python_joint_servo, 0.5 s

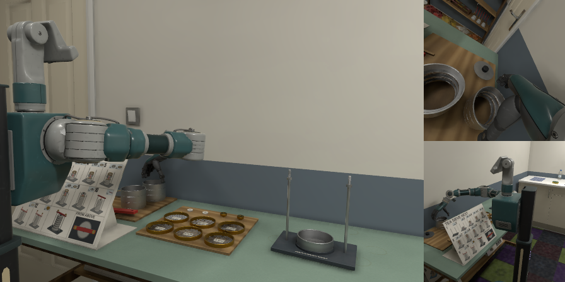R joints 83 35 -85 73 104 -56 -33, 650 -60 106, 1 1 -100, 44 90 2, 96, tips 15 -21 118, 21 114 119, 4 115 121, -12 115 117, -28 112 96. Torso joints 637. Base. Camera -577 -657 416, 96 25 -10, 25 -97 2
arm.servo_j([1.455, 0.606, -1.491, 1.268, 1.810, -0.971, -0.568])
arm.gripper.move(0.096)
arm.move_thumb(0.015, -0.021, 0.118)
arm.move_index(0.021, 0.114, 0.119)
arm.move_middle(0.004, 0.115, 0.121)
arm.move_ring(-0.012, 0.115, 0.117)
arm.move_little(-0.028, 0.112, 0.096)
torso.move(0.637)
base.move(0.000, 0.000, 0.000)

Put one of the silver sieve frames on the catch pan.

arm.servo_j([1.418, 0.605, -1.490, 1.262, 1.795, -0.943, -0.584])
arm.move_thumb(0.015, -0.012, 0.123)
arm.move_index(0.021, 0.104, 0.125)
arm.move_middle(0.004, 0.105, 0.125)
arm.move_ring(-0.012, 0.106, 0.121)
arm.move_little(-0.028, 0.104, 0.103)
